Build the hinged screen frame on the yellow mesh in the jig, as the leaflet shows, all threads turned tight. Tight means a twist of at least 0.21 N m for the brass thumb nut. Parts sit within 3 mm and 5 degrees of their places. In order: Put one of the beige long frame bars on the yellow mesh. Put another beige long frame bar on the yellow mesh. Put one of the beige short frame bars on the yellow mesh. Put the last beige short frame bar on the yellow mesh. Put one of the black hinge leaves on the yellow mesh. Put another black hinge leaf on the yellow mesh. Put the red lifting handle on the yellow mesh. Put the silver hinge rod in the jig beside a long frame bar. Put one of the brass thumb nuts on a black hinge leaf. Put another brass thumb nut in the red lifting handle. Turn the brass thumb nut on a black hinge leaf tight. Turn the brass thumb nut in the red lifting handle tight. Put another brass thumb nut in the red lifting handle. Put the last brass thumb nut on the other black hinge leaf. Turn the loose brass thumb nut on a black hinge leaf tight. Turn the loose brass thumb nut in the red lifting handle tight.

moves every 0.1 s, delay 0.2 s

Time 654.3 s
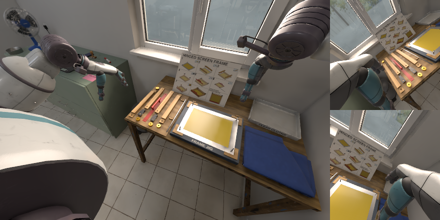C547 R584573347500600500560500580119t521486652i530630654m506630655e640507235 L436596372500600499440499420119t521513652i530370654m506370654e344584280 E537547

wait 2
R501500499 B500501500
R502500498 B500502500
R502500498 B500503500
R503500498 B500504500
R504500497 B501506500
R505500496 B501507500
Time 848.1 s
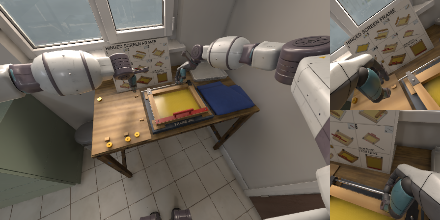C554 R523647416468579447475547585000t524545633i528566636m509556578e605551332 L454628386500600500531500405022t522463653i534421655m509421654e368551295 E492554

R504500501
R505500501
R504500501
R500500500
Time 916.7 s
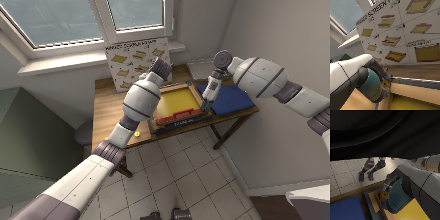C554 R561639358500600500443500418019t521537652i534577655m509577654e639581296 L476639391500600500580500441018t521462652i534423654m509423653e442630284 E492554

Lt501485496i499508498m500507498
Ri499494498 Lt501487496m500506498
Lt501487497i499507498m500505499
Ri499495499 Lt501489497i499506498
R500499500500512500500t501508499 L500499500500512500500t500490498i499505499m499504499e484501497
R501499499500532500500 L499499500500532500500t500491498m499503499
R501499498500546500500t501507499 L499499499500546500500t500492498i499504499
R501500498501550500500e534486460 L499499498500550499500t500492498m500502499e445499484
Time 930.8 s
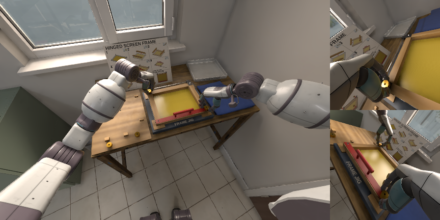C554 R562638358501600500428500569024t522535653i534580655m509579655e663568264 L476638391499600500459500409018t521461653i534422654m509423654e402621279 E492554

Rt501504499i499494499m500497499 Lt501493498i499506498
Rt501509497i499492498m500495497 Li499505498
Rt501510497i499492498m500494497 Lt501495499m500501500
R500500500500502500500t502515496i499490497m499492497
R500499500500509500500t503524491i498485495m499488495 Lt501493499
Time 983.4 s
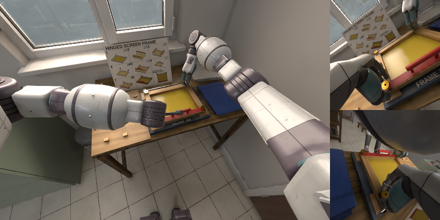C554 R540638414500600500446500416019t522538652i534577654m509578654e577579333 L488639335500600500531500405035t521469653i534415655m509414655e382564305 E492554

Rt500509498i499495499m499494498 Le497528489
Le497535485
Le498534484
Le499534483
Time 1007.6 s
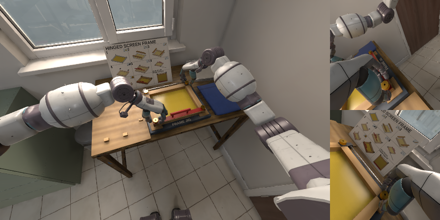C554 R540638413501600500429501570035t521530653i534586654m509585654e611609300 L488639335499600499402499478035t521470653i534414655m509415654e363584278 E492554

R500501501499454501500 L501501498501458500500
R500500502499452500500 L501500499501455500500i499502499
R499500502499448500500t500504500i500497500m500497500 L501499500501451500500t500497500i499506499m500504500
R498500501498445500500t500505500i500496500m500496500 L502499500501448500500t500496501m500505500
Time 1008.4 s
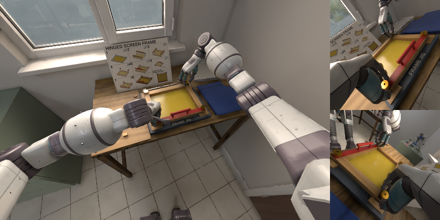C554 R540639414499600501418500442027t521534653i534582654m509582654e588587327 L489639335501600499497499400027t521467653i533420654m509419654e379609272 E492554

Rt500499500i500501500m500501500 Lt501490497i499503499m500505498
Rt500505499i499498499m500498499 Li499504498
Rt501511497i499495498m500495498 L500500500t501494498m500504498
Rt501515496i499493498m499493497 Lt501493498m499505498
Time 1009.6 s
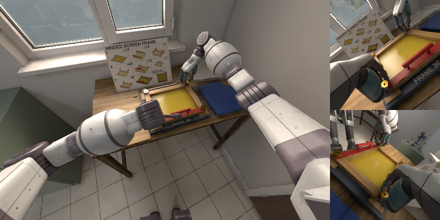C554 R540638414502600500409501458017t521540652i533578654m509577653e591589324 L489639335499600500510500401018t523461652i533423654m508422653e384612274 E492554

R500500499502545501500t502511497m500495499 L498499500500549498500
R499500499502542501500 L498500500500546498500t498488497i499507498m500506498
R499499499502540501500t502510498i499495499m500496499e509528471 L499499501499543498500t498490497i499506499
R499500499501538501500 L499500501499541499500t498491498
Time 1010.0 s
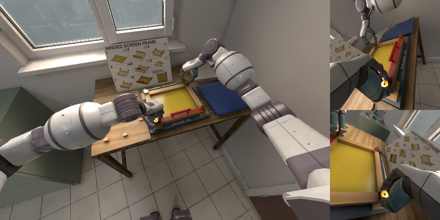C554 R540638414502600499406502534017t521540652i534578654m509577654e610603307 L488639335498600501433499425017t523460652i533422654m509422654e364592271 E492554

R499500499501538500500t501509498 L499500501499540499500t498492498i499505499m500505498
R499500499501537500500t502508498i499497499m500497499 L499500502500540499500t498493498
R499500500501537500500t501506498i499497499m500498499 L499500502499540499500t498494498i500503499m500504499
R498500500501539499500t502505498i499498499e483520492 L499500501499542500500t498495499m500503499
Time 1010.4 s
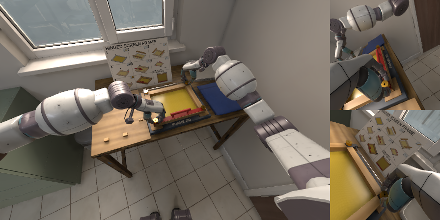C554 R540638413501600499438501578017t521539653i534577654m509577654e610612298 L488639335499600501403499476018t522460653i533422654m508422654e363583278 E492554

R498500500501542499500m500499499 L500500501499546500500t498496499
R498500500501545499500t501503500i500499500m500499500 L500500501500549501500t500498499i500502499m500502499
R498500500501548499500t500501500i500500501m500500501 L501500501500552501500t501500500i499500500m500501500e538495539
R498499500501538498500t500500501i500501500m500501500 L501500501499541501500i500499500m500499500
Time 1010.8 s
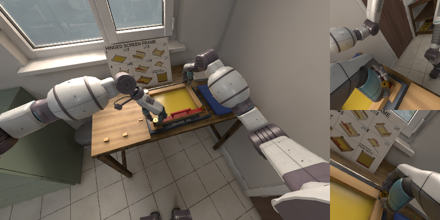C554 R540638413499600499483500598018t521539652i533578654m509577654e605618296 L488639335500600501404500530018t521460653i534422654m508422654e369582286 E492554

Rt501500500 Lt501500500
R499500499500491498500t501500500i500501500m500501500 L499500500499491501500t500501500i500499500m500498500
R500500499499465499500t501500499i500502500m500502500 L499500498500466501500i500499500e475501477
R501500499499450500500t501496499i500505500m500506500 L499500498500453500500t500505500i499495500m500495500
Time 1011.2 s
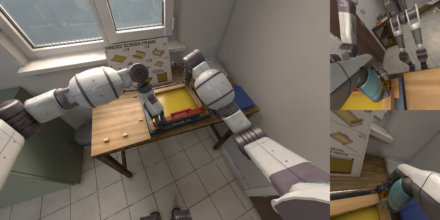C554 R539638413500600500531500595022t520536653i534579654m509578654e594622297 L488638335500600500432500574021t522461653i534420654m508421655e380581295 E492554

R502499500500447501500t500494500i500506500m500507500 L500499499500451499500t500507500i499493500m500493500
R502501500500450501500m500505500 L500500499500453499500i500494500m501495500e470500468
R502500501499453501500 L501499499500456498500i500498500m501498500e477506470
R501499501499456502500 L501500499500459498500e485518470
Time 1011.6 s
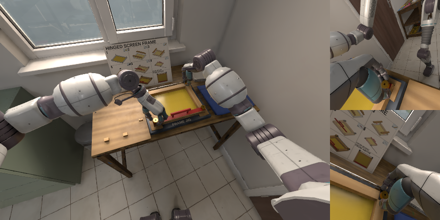C554 R540638413502600500465500594032t521532653i534584654m509585654e609614297 L488639336499600500402499519032t522467653i533415654m508414655e367581284 E492554

R500500501499457502500e504477519 L500501499500460499500t500501500i500501500
R501499501499457501500 L500499499501460499500
R501499502499457501500 L501499499501460499500
R500501501499455501500 L502500499501458500500
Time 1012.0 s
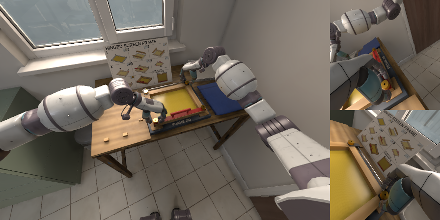C554 R540638413501600500421501561035t521531653i534585655m509586654e611607302 L488639335499600499406499467035t522469653i533414654m509414655e363586275 E492554

R500500502499452501500 L501500500501455500500
R499500502498449500500t501503500i500497500m500497500 L501499500501452500500t500498500i500503500m500504500
R499500502498446500500t501505500i500495500m500496500 L502500500501449500500t500496500i500504500m500505500
R498499501499444500500m500496500 L502500500501447501500i500505500m500505500e550543512
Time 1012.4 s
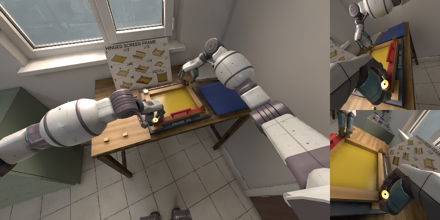C554 R540638414500600501400500492034t521531653i534585655m509586654e599595318 L488639335500600499449499414035t522469653i533414654m509414655e369601270 E492554

R498499501499444500500t500504500i500495500m500496500 L502500500501447501500t500497500i500505500m500505500
R499498501499454499500t500503500i500496500m500496500 L502498500501457501500t499497500i500505500m500504500
R499497500499475499500t500503500m500496500 L502499499500477502500m500503500
Rt500502499m500499499 L501499499500492502500t500497500i500499500
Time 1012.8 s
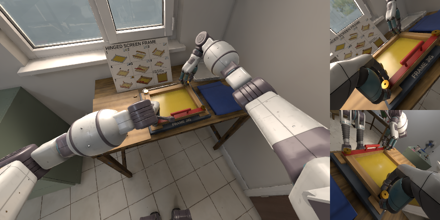C554 R540639414499600501435500424024t522536653i534580655m509580654e579581332 L488639335502600500520499402025t522465653i533420655m509420655e389617273 E492554

Rt501508497i499495498m500497498 Lt500499500i500502499m500502499
Rt501508498 Lt501494498i499505498m499504498
Rt501508498 Lt501493498m499505498
R500499500t501510498i499496499m499496499 Lt501493498i499505499
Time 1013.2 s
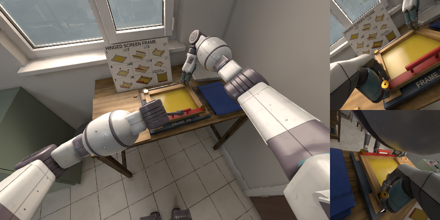C554 R539638414500600500445500416020t522538652i534578654m509579654e577579333 L489638335500600500532500405022t521463653i534420655m509422655e392619274 E492554

R501499500500509499500i499495499 Lt501492498i499506499m500505498
R501500499500528499500t501511497i499494498m500494498 Lt501491498
R501500499501543500500i499493498e545529475 L500500500500510500500e486490499
R501499499501550501500t501511497i499493498 L500500500500531500500
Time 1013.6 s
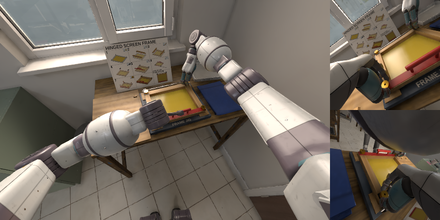C554 R540638414501600500441500419018t522540652i534578654m508578653e578580333 L489639335500600500532500405019t521462652i533422654m509423654e392619274 E492554

R501499498501551501500t502512497 L499500500500547500500m500504499e446463488
R500500498501551501500t503513497i499493498m499494498 L498500500500554499500t500490498i500506499
R500499499501549501500t504512497 L498500500500554498500t500490497i499507498m500504499
R500499499501547502500t505511497i499495499 L498500500500551498500e462458494
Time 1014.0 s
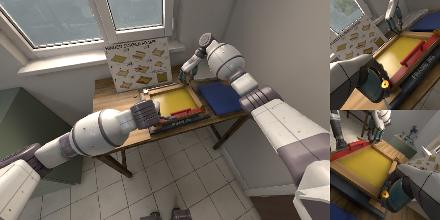C554 R540638414502600500404502472017t519540652i534577654m509578653e596592321 L488639335499600500495500400019t522462652i533422655m509424654e380610273 E492554

R499500499502545502500t505509498m500495499 L498500500500547498500t499492498i499507498
R499499499502542501500t505508498i498496499m500496499e511528470 L499499501500544498500t498494498m500503499
R499499499501539500500t505507498 L499499501500542498500
R499500500501538500500t505506499i499497499m500497499e500522480 L498500501499540499500t498494499
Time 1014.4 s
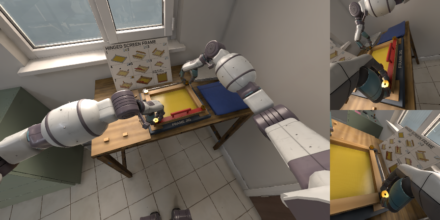C554 R540638413501600499411501546017t519540652i534576654m508578654e610606304 L488639335498600501424499435018t523461652i534421655m509424654e363590272 E492554

R500500501502537500500t506506499i499498500 L499500501499540499500i499506498
R499501500501537500500t506506499i499497499 L500500501499540500500
R498501499501540500500m500498499 L500500501499543500500t499495498m500502499
R497501499501544499500m501500500 L500500501499547500500t499496499i499505499
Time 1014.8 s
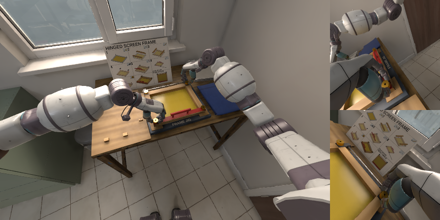C554 R540638413500600500442500581019t519538653i534577655m508577654e610612298 L488639335499600501402500481018t522461653i534422655m509424654e363584277 E492554

R498501500500546499500t501503500i500499500m500499500 L500500501500550500500t499498500i499502500m500501500
R499501501500549499500t499500500i500501501m500499500 L501499501500552501500t500500501i500499500m501500500
R499501500500538498500t499500500m499499500 L501500500500541501500t500501500m500499500
Ri500502500m500500499 L500500500
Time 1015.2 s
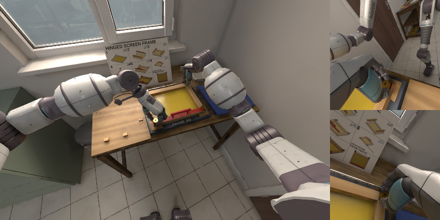C554 R540638413499600500508500600020t521537653i534577654m509578654e597622297 L488639336501600501416500554019t522462653i534421655m508424654e378583293 E492554

R499500499500490498500t500500499m500501500 L499500500500492501500t500500499i500499500m500499500e494497497
R499500499500464499500t500499500i500503500m500502500 L499499499499466501500t500501500m500499500
R501499499499450500500t500495500i500506500m500505500 L499499499499452501500t500505500i500495500m500495500
R502499499499448500500t500493500i500507500m500507500 L499500499500450500500t500507500i500494500m500491500e465501465
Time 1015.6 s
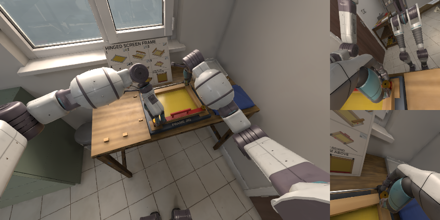C554 R539638413500600500519500598023t521536653i534579655m509579654e598621296 L488639336500600500425500566022t521463653i534420655m509422654e377582293 E492554

R502500500500450501500t501495500i500505500m500505500 L500500500501453499500t500505501i500496500m500491500
R501501501499453502500t501498500i500502500 L500500499501456498500t500502500m500496500
R501500501499456502500 L500499499501458498500t500501500
R500499502499457502500e503476520 L500498499501460498500m500502500
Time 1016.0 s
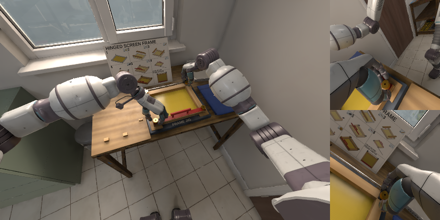C554 R540638413502600500457501590035t521530653i534586655m509585654e609614297 L488639336498600499401498511035t521469653i534415655m509414654e368582284 E492554

R501500501499457501500 L501498499501460498500
R501500501499457501500 L502499499501460499500
R500501501498455501500 L502500499501458499500
R500500502498452501500 L502499500501455499500
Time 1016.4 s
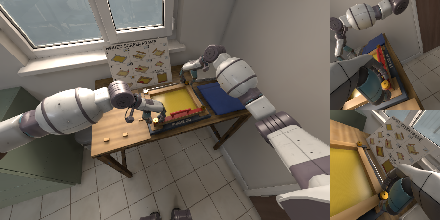C554 R540638414501600501409501541035t521530653i534586655m509585654e609603307 L488639335499600499415499448035t521470653i534414655m509414654e363588273 E492554

R499499502499448501500t500504500i500496500m501497500 L502499500501451500500t500497500i500504500m500503500e526536500
R499500501499445500500t500506500i500494500m501496500 L502498500501448500500t500496500i500506500m500505500
R499499501499444500500i500494500m500496500 L502498500502447501500t500496500e547541513
R498499501498444499500t500504500i500495500m500496500 L503499500501447501500t500496500i500505500m500505500
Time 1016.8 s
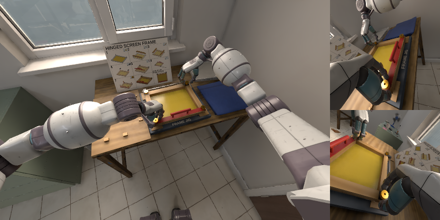C554 R540638414500600501402500482034t521531653i534585655m509585654e599595318 L488640335500600498456498410034t521469653i534415655m509415654e369599271 E492554

R498498501498455499500t500504500m500496500 L503498500501457501500t500497500e550531516
R499497501499475499500t500501499i499498499m500499500 L502498500501477501500t500497500
Rt500506498i499495498m500498499 Lt500501500m500501499
Rt501509497i499492497m499497498 Lt500496499i499504499m500503499
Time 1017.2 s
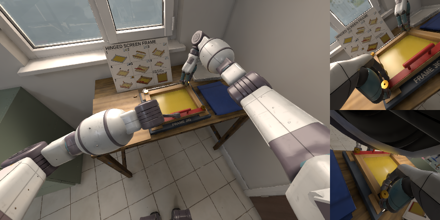C554 R540639414500600500443500418022t522537653i534580655m509579654e577579333 L489639335501600499529499404022t522464653i534422655m509421655e390615276 E492554

R500498500t501512497i499491498m499495498 Lt500494498i499505498
Rt501509498i499493499m500497499 Lt501492498i499506498m500504498
Rt501510498i499492499m500496499 Lt501492498m500505498
Ri499492498 Lt501492498
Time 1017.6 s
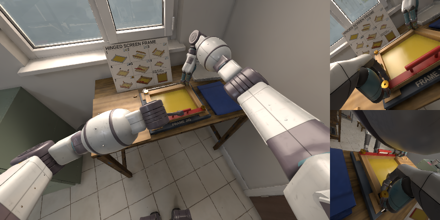C554 R540638414500600500445500416018t521540652i534578655m508578653e577579333 L489639335500600500531500405019t521462652i534423654m509422654e390615277 E492554

Rt501509498 Lt501491498i499505499
Rt501507498i498494498m500497499 Lt501490497i499507498m500505498
Rt501505499m500498500 L501498500
Rt501504499i499495499m500499500 Lt501491498
Ri499496499
Rt501504499
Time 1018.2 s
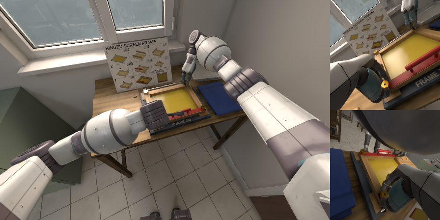C554 R540638414500600500445500416018t521539653i534578655m509578654e577579333 L489639335500600500531500405018t522461652i534424654m509423654e390615277 E492554

R500500499500502500500t501503499m501500500 Lt501492498i499505499m500504499
R500500499500518500500i499496499
R500500499500537500500t501503499 L500499499500502500500t500493498
R502500499501548500500t501505499e549533471 L500499499500519500500t500494499i499504499m500503499
R502500498501551500500t503507499 L499499500501540500500t500495499
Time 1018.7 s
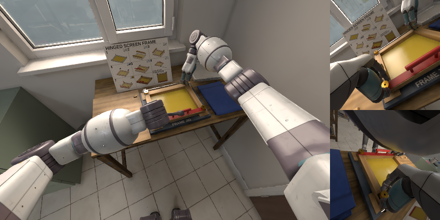C554 R540638414501600500438501422020t521538653i534578655m509578654e579581332 L489639335500600500531500405018t522461653i534424655m509423654e391615277 E492554

R500499498501551501500t503508499i499496499m499497499 L498499499501552499500t500496499i499503499m500502499e445460484
R499500499501551502500m499495498 L498500499500554499500t497496499
R499500499501548502500t502506499 L498500500500551499500
R500501499501544501500t504505499m500498499 L498500500499548498500e468460496
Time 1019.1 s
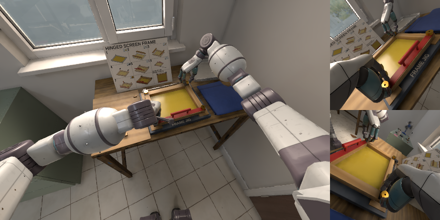C554 R540638414502600499401502490019t520539653i534577655m509579655e602597316 L489639335498600500475500403019t524462653i534423655m508423654e371601273 E492554

R499501499502541501500t504504499i500497499e517525469 L498500500499545498500m501501500
R499501499502539501500i500499500m500499500e506528472 L499499500499542498500
R499501499501537500500t502503499 L499500500499539498500
R500501500501536500500t502504499 L499500500499538499500
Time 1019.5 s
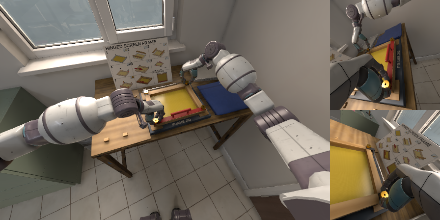C554 R540638414501600499410501544019t521538653i533577655m509578654e609604306 L488639335498600501425499434019t522462653i534422655m508423654e363589273 E492554

R499501500501536500500 L499501501499539500500t500497499
R499501500501536500500 L500501501499540500500
R498501500501539499500t501505499i500496499m500497499e482520492 L500501500499542500500
R498501499501542499500i500497499 L500501500499545500500t499498500i499505499m500499500
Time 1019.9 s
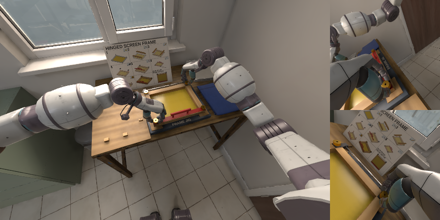C554 R539638413500600499451500587020t522538653i534577655m509579655e609614297 L488639335499600501400500492019t522462653i534422655m509424654e365580282 E492554

R498501500500545499500t501502500i500499500m500499500 L499500501500548501500t500499500i500502500m500501500
R499501501500548498500t501500500i499501500m500501500 L500500502500552501500i500499500m500501500
R499500501500536498500t501500500i499501500m500501500 L501500501499539501500t500501500m500501500
R498500500500515498500t500499500i500502500m500501500 Li500498500m500500499
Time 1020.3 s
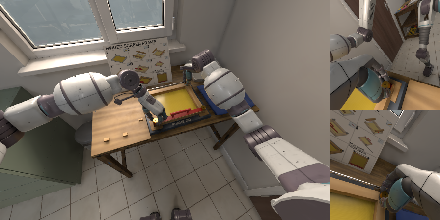C554 R539638413499600500510500599020t522537653i534577655m509579655e596622297 L488639336501600501417500555020t522463653i534422655m509422655e377580294 E492554

R499500499500487498500i500502500m500501500 L499500500500488501500t500501500i500498500e492497495
R500500498500462499500t500499500i500503500m500502500 L499500499500464501500t500502500i500498500m500498500
R502500498499449500500t500495500i500506500m500506500 L499499499500452501500t500505500i500494500m500494500
R502499499499448501500t500494500i500507500 L499499499500451500500t500505500i500494500m500491500
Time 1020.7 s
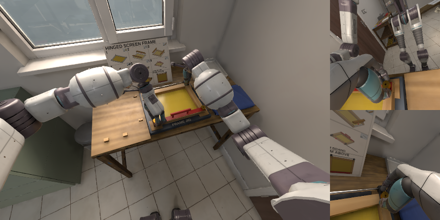C554 R539638413500600500525500597023t522536653i534578655m509580655e593622297 L488639335500600500428500570023t522464653i534420655m509422654e380580296 E492554

R502500501499450501500 L499499500500453499500m500493500e469498468
R501501502499453502500m500501500 L500501499500456498500i500499499m500498500e476507469
R501500501499456502500 L500500499501459498500e484518469
R500500500499457502500t499500500e505476519 L500500498501460499500
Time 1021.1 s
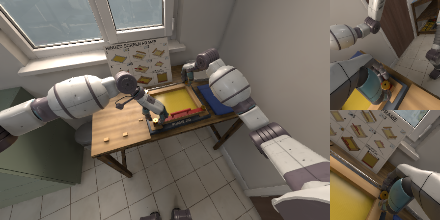C554 R539638413502600500455501590035t522530653i534585655m509586655e608614297 L488639335498600499400498509035t522469653i534414655m509413654e367580284 E492554

R501498501499457502500 L500498499501460499500
R502499502499457501500 L501499499501460499500
R500501502499455501500 L501501499501457500500
R499500502499452501500t500501500i500498500m500499500 L501499500501454500500i500499500
